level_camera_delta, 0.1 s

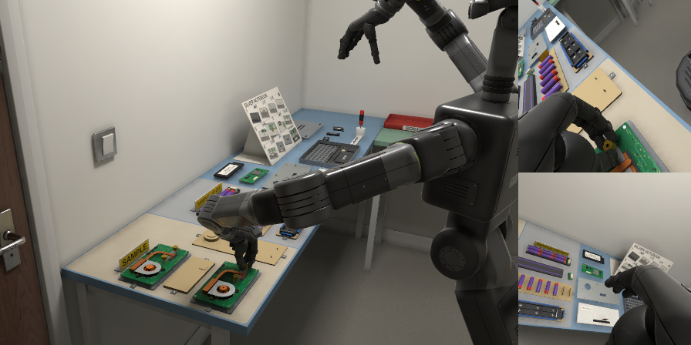R 285 173 1333, 0 100 0, -70 0 71, 96, tips 15 -12 123, 21 106 124, 4 106 125, -13 107 122, -28 104 102. L -22 691 1064, 0 100 1, -52 1 -85, 5, tips 15 -37 124, 24 -58 125, 6 -56 125, -10 -43 56, -22 -42 51. Base. Camera 725, 1 37 93, 100 -3 0

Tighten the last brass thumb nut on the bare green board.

R499500501500500500500 L500500502500560501495t499485494i498508496m500508496r500501500l501500500 B500500500
